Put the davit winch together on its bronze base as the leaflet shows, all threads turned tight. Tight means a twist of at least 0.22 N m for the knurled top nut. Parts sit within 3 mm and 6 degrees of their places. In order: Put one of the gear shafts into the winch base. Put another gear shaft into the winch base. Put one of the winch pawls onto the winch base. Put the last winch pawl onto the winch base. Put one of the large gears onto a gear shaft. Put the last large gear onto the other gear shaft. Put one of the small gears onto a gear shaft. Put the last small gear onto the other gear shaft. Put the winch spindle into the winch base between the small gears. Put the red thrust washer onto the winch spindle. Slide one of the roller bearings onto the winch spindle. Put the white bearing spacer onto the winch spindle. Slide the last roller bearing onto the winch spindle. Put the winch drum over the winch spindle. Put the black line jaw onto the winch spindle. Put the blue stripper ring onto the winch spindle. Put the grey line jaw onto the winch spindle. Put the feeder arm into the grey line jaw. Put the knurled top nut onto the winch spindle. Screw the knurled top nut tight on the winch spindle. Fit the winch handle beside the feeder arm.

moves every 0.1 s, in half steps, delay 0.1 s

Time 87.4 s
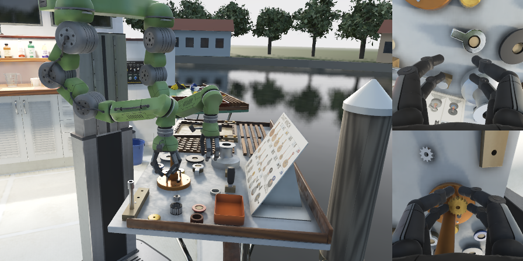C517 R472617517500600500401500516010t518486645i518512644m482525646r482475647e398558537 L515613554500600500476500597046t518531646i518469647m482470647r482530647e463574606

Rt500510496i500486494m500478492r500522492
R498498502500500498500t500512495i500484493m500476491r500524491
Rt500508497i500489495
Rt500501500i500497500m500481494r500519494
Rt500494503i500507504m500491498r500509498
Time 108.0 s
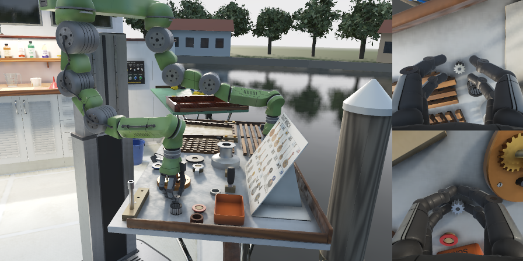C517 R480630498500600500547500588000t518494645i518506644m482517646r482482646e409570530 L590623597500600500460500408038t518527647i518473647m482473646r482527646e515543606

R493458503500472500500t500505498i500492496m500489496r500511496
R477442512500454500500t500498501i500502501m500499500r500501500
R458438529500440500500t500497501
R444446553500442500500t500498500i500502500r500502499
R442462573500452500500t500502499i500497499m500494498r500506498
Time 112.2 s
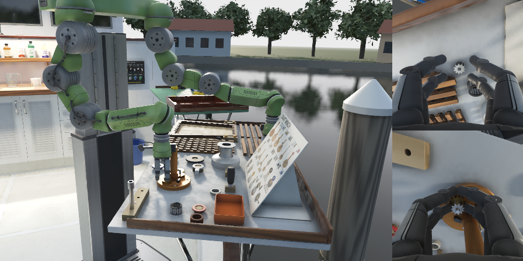C517 R468624522500600500484500599000t518493645i518507644m482518646r482482646e393569538 L590623597500600500460500408038t518527647i518473647m482473646r482527646e515543606

hold
Rt500505497i500493496m500490496r500510496
Rt500512494i500484491m500481492r500519492
Rt500512494i500483490m500479491r500521491
Rt500508497i500489495m500484494r500516494
Rt500500501i500499500m500494498r500506498
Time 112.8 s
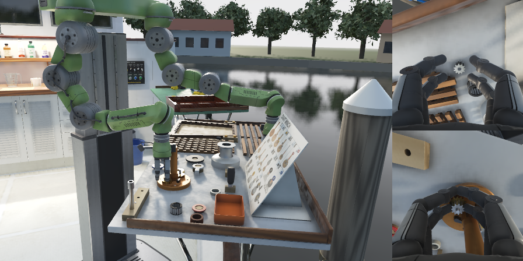C517 R468624522500600500484500599000t518494644i518505643m482517645r482483645e393569538 L590623597500600500460500408038t518527647i518473647m482473646r482527646e515543606

Rt500497501i500504502m500499500r500501500
Rt500497501
Ri500502501
Rt500505498i500493497m500490497r500510497
Rt500511495i500484492m500481493r500519493
Rt500512494i500483491m500479491r500521491
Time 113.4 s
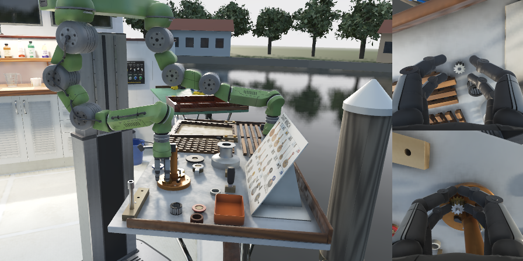C517 R468624522500600500484500599000t518494644i518506644m482517646r482482645e393569538 L590623597500600500460500408038t518527647i518473647m482473646r482527646e515543606

Rt500508496i500489494m500484493r500516493
Rt500500499i500499500m500494498r500506498
Rt500497501i500504502m500499500r500501500
Rt500497501
hold
Rt500505498i500493497m500490496r500511497
Rt500511495i500484492m500481493r500519493
Rt500512494i500482491m500479491r500521491
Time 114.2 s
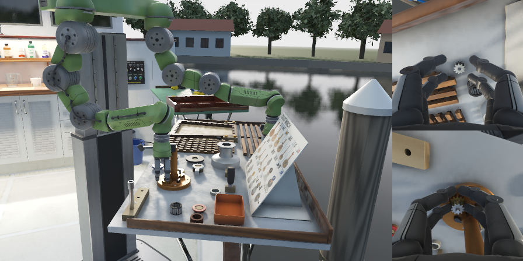C517 R468624522500600500484500599000t518493644i518506644m482518646r482482646e393569538 L590623597500600500460500408038t518527647i518473647m482473646r482527646e515543606

Rt500508496i500489494m500484493r500516493
Rt500501500i500499500m500494498r500506498
Rt500497502i500504502m500499500r500501500
Rt500497501i500504501
Ri500502500
Rt500505497i500493496m500489496r500510496
Rt500511494i500484492m500481492r500519492
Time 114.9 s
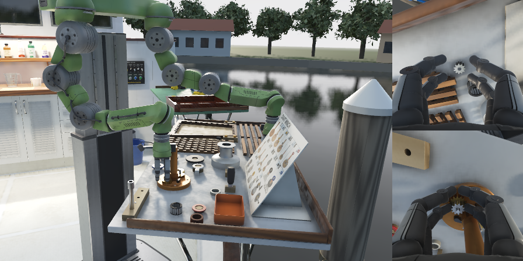C517 R468624522500600500484500599001t518491645i518508645m482518646r482482646e393569538 L590623597500600500460500408038t518527647i518473647m482473646r482527646e515543606

Rt500512494i500483491m500479491r500521491
Rt500507497i500490495m500485494r500515494
Rt500501500i500498500m500493498r500507498 Lt500499500i500501500m500501500r500499500
Rt500497501i500502501m500495499r500505499 L497508495t500497499i500504499m500504499r500497499
Rt500489502i500511503m500501500r500499500 L499526492t500499500i500501500m500500501r500500501
Rt500482502i500519503m500506501r500494501 L499532492502500500500t500496499i500505499m500504499r500496499
Rt500483502i500519503m500507501r500493501 L499528494t500500501i500499501m500499501r500501501
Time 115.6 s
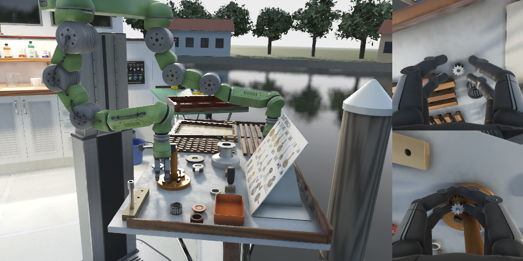C517 R468624522500600500484500599008t518487645i518511645m482519646r482481646e393569538 L590627596500600500460500408034t518525646i518475646m482475646r482526646e516544605

Rt500490501i500513501m500507501r500494501 L498516498m500501500r500499500e500512498
Rt500497500i500505500m500503500e502502500 Li500498501m500499501e496520501
Rr500499500
Lt500494500i500506500m500505500r500495500
L496500499
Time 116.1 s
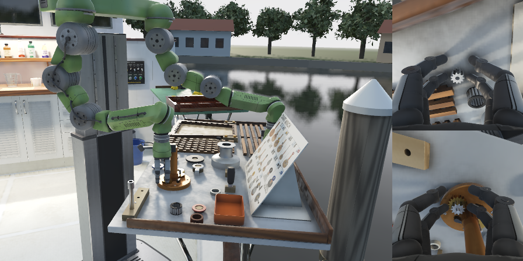C517 R468624522500600500484500599036t518474647i518526647m482525647r482475647e393569538 L590630595500600501460500408034t518525647i518475647m482475647r482525646e516547605

Rt500501500i500499500 Lt500494499m500506499r500495500
L498500500t500494500i500506500m500505500r500495500
R497488495500498498500 Lt500494500i500506500m500505500r500495500
R494462487501498496500 Lt500495500i500506500m500505500r500495500
R492442468503494492500 Lt500494500i500506500m500499500r500501500
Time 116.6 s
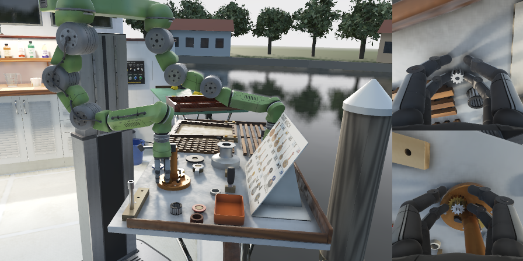C517 R468623521500600500484500599034t518475646i518525647m482525646r482475647e393569538 L590631595500600501460500408017t518516647i518483647m482481647r482519647e516547605

R489436439506490487500 Lt500498499i500503499m500502499r500498499
R483438416508488481500 Lt500496498i500506497m500508497r500492497
R483436405508486479500 Lt500492496i500512494m500516494r500484494
R481436403508486479500 Lt500487494i500519491m500524490r500477490
R483436403508486479500 Li500516492m500524490r500476490
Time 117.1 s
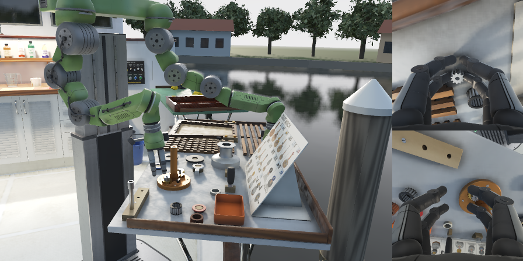C517 R466606503515599508474496596034t518475646i518525647m482525646r482475647e394564537 L590631595500600500460500408000t518507644i518494643m482483646r482517646e516547605

R479440405506486479500 Lt500496498i500506497m500516494r500484494
R471446405504488480500 Lt500504501i500495502m500505499r500494499
R456458410504488480500
R439478422504488480500
R438498440503490484500 L496482499t500497498i500504498m500513495r500487495
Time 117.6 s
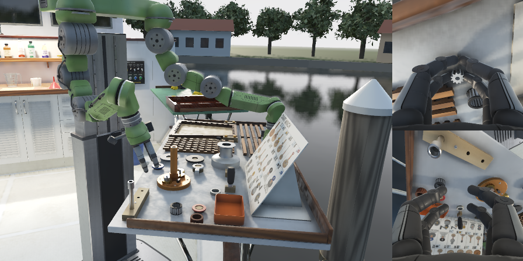C517 R460593481530594516463496593034t518475646i518525647m482525646r482475647e397559529 L590631595500600500460500408001t518509645i518492644m482483647r482518647e516547605

R458514466502494490500 L496448499t500490496i500514493m500522491r500478491
R479518484 L498416500t500488495i500517492m500525489r500475489
R492512497e498496500 L498396502500494500500t500493497i500510495m500521491r500479491e487486502
L498388502500488500500t500501500i500500501m500511496r500489496e494482501
L498386502500484500500t500505501i500494502m500505498r500495498
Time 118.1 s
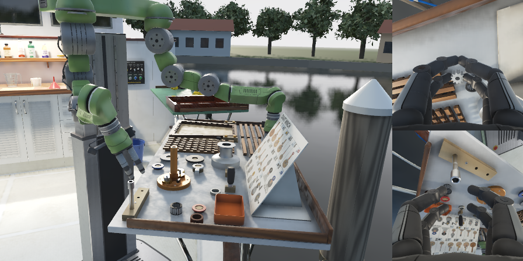C517 R452595472537591519459497591034t518475646i518525647m482525646r482475647e396558527 L590616595500600500461500408000t518506644i518495643m482483647r482517647e513545605

L486392508500482502500
L467404522500480502500t500501500i500498500m500509497r500491497e478464510
L444426538500480502500t500493497i500509495m500517493r500482493
L419460552500480502500t500487494i500517491m500525489r500475489
L404488545502480502500t500489495m500524489
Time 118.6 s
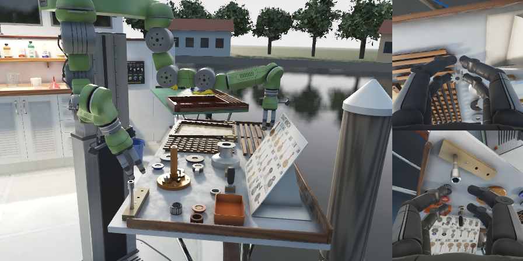C517 R452595472536591519459498591034t518475646i518525647m482525646r482475647e396558527 L582590600501600500478500403000t518507643i518494643m482483646r482517646e503539609

L394506521502480502500t500497499i500505498m500516494r500484494
L395514487502480502500t500505502i500495502m500506498r500495498
L402518456500480502500t500505502i500494503m500505499r500495499
L410520437500480502500
L411524429499480504500t500497499i500504499m500513496r500487496
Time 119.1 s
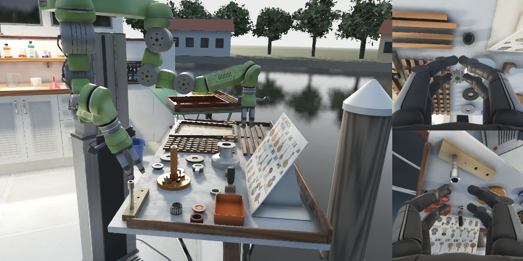C517 R452595472536591519459498591034t518475646i518525647m482525646r482475647e396558527 L559592601501600500493500400002t518510644i518492644m482483647r482518647e484545609

L411524429499480504500t500490496i500515493m500522491r500478491
L413522429500482502500t500488494i500517491m500525489r500475489
L413522431500482502500t500491496i500513493m500524489r500476489
L413522431500480502500t500497499i500504498m500516494r500484494
L413522429500480502500t500505502i500494503m500506498r500494498
